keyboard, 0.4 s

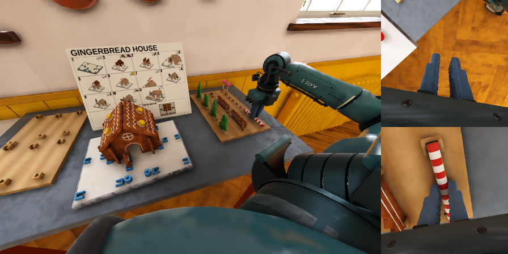R 274 336 435, 0 100 0, 95 0 32, 12. L -500 74 -22, -1 100 0, 79 0 -61, 15. Base. Head -32 43. Camera 365, 0 68 73, 100 0 0

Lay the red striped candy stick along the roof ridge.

R> a20 r58 s6 x2
